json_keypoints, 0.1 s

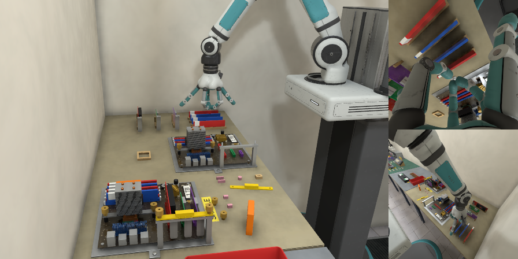R 454 -167 887, 0 2 -100, 3 100 2, 11, tips 0 -15 131, 109 -36 132, 8 10 131, -8 10 132, -110 -36 132. Base. Camera 760 1122 1332, -17 -91 -38, -98 18 1
{"arm": {"points": [453.3, -168.9, 1007.0, 453.2, -182.2, 886.8, 454.0, -151.3, 887.3], "thumb": [0.0, -14.8, 131.2], "index": [109.3, -35.5, 132.5], "middle": [7.8, 9.9, 131.2], "ring": [-7.7, 10.4, 131.5], "little": [-110.2, -35.9, 131.7]}, "base": [0.0, 0.0, 0.000]}

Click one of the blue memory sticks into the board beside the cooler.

{"arm": {"points": [456.2, -179.2, 1006.2, 456.1, -193.2, 885.8, 457.0, -159.0, 886.7], "thumb": [0.0, -14.9, 132.5], "index": [113.2, -36.7, 128.5], "middle": [8.6, 12.7, 132.9], "ring": [-9.4, 12.0, 132.9], "little": [-114.0, -36.7, 127.8]}}
